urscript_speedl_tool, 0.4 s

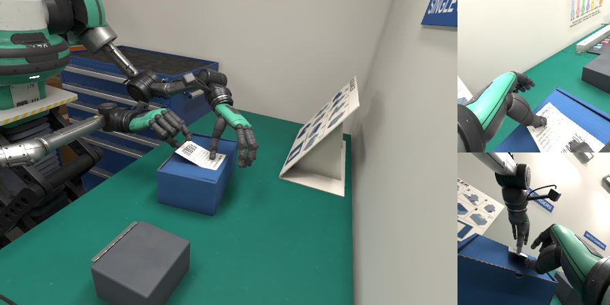R -86 308 607, 79 55 -26, 48 -83 -28, 14, tips 16 24 125, 15 64 125, 6 43 73, -10 40 66, -22 39 59. L 26 322 560, -8 90 -42, -76 22 62, 78, tips 15 0 125, 21 -93 126, 4 -93 125, -12 -94 122, -27 -94 108. Base. Camera 1244, 4 48 88, 100 -9 0

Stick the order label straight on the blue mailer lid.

speedl(in_tool([0.000, -0.002, -0.001, 0.00, 0.00, 0.00]), a=5) # right
rq_move(227) # right
set_thumb([0.000, 0.008, 0.000]) # right
set_index([0.000, 0.000, 0.000]) # right
set_middle([0.000, 0.000, 0.000]) # right
set_ring([0.000, 0.000, 0.000]) # right
set_little([0.000, 0.000, 0.000]) # right
speedl(in_tool([0.001, -0.001, -0.001, 0.00, 0.00, 0.00]), a=5) # left
rq_move(40) # left
set_thumb([0.001, 0.001, -0.003]) # left
set_index([0.000, 0.000, 0.000]) # left
set_middle([0.000, 0.000, 0.000]) # left
set_ring([0.000, 0.000, 0.000]) # left
set_little([0.000, 0.000, 0.000]) # left
set_base([-0.001, 0.000, 0.000])
